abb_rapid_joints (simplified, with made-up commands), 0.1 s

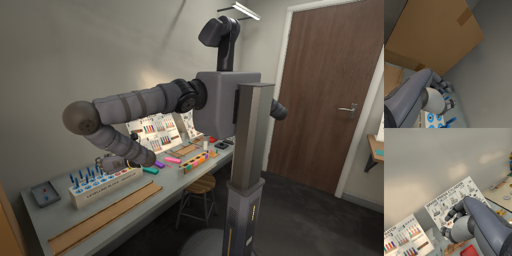R joints -29 54 49 105 104 -51 32, 458 -482 364, 46 78 -42, 86 -50 0, 5, tips 15 32 125, 15 61 125, 7 43 74, -10 40 66, -21 39 59. L joints 31 88 -105 133 -40 -104 -135, 322 475 223, 98 12 -17, 13 -99 5, 6, tips 15 -32 125, 15 -62 125, 6 -44 74, -10 -40 66, -22 -39 60. Torso joints 802. Base. Camera -468 634 603, 72 -62 -32, -65 -76 1
T_ROB_R: MoveAbsJ [-29.4,54.4,48.7,104.5,104.3,-51.0,32.3], v10, fine, tool0;
T_ROB_R: g_MoveTo 5.1;
T_ROB_R: Set_thumb [14.9,32.2,124.5];
T_ROB_R: Set_index [15.4,61.3,125.1];
T_ROB_R: Set_middle [6.6,43.4,74.4];
T_ROB_R: Set_ring [-9.7,40.4,65.6];
T_ROB_R: Set_little [-21.2,39.3,59.5];
T_ROB_L: MoveAbsJ [30.7,87.6,-104.7,133.2,-39.7,-104.4,-134.9], v10, fine, tool0;
T_ROB_L: g_MoveTo 6.1;
T_ROB_L: Set_thumb [15.2,-31.9,124.7];
T_ROB_L: Set_index [15.4,-61.8,125.2];
T_ROB_L: Set_middle [6.1,-44.1,73.8];
T_ROB_L: Set_ring [-9.9,-40.5,65.8];
T_ROB_L: Set_little [-21.5,-38.8,59.5];
Set_torso [801.9];
Set_base [0.0,0.0,0.0];

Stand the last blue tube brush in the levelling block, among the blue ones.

T_ROB_R: MoveAbsJ [-29.5,54.4,48.8,104.7,104.2,-51.0,32.4], v10, fine, tool0;
T_ROB_R: g_MoveTo 5.6;
T_ROB_R: Set_thumb [15.0,32.4,124.6];
T_ROB_R: Set_index [15.2,61.7,125.1];
T_ROB_R: Set_middle [6.6,43.3,74.4];
T_ROB_R: Set_ring [-9.8,40.4,65.2];
T_ROB_R: Set_little [-21.0,39.3,59.6];
T_ROB_L: MoveAbsJ [29.8,89.8,-104.8,138.4,-41.2,-108.9,-136.4], v300, fine, tool0;
T_ROB_L: g_MoveTo 6.2;
T_ROB_L: Set_thumb [15.3,-32.6,124.8];
T_ROB_L: Set_index [15.1,-62.3,125.2];
T_ROB_L: Set_middle [6.1,-43.9,73.7];
T_ROB_L: Set_little [-21.3,-38.7,59.5];
